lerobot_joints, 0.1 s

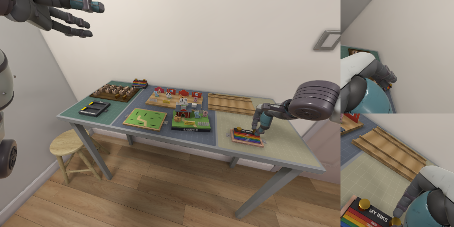R joints 142 69 -114 122 58 -63 68, 701 -318 49, -2 1 -100, 99 -10 -2, 6, tips 21 39 153, 24 76 155, 9 54 84. L joints 87 48 -2 136 48 -104 133, 657 299 446, 76 -62 -21, -54 -77 33, 119, tips 21 14 152, 30 -130 154, 6 -130 154. Torso joints 331. Base. Camera 250 12 453, 78 11 -62, 14 -99 0
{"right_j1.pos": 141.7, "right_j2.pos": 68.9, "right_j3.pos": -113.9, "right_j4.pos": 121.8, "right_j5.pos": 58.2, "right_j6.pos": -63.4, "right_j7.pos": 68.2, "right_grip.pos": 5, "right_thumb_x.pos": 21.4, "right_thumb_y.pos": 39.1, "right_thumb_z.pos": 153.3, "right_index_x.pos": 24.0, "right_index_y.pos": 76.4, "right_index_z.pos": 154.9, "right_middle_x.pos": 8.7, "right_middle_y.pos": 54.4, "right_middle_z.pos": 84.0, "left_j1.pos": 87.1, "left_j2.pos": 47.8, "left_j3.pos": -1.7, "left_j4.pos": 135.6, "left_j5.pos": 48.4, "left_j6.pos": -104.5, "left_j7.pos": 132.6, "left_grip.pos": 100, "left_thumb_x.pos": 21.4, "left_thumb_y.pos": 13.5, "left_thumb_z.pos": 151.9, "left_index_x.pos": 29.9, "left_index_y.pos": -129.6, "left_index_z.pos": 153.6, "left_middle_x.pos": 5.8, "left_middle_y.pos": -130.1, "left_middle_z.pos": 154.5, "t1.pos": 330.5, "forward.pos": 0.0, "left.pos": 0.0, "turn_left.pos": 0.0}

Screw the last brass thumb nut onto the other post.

{"right_j1.pos": 141.1, "right_j2.pos": 63.4, "right_j3.pos": -113.8, "right_j4.pos": 122.3, "right_j5.pos": 55.0, "right_j6.pos": -79.4, "right_j7.pos": 93.1, "right_grip.pos": 0, "right_thumb_x.pos": 22.6, "right_thumb_y.pos": 42.7, "right_thumb_z.pos": 152.6, "right_index_x.pos": 24.6, "right_index_y.pos": 73.4, "right_index_z.pos": 153.4, "right_middle_x.pos": 8.6, "right_middle_y.pos": 54.5, "right_middle_z.pos": 83.9, "left_j1.pos": 86.7, "left_j2.pos": 47.8, "left_j3.pos": -1.6, "left_j4.pos": 135.7, "left_j5.pos": 48.3, "left_j6.pos": -104.3, "left_j7.pos": 132.6, "left_grip.pos": 100, "left_thumb_x.pos": 21.3, "left_thumb_y.pos": 13.5, "left_thumb_z.pos": 151.9, "left_index_x.pos": 29.9, "left_index_y.pos": -129.5, "left_index_z.pos": 153.6, "left_middle_x.pos": 5.8, "left_middle_y.pos": -130.1, "left_middle_z.pos": 154.5, "t1.pos": 331.8, "forward.pos": 0.0, "left.pos": -0.2, "turn_left.pos": 0.0}
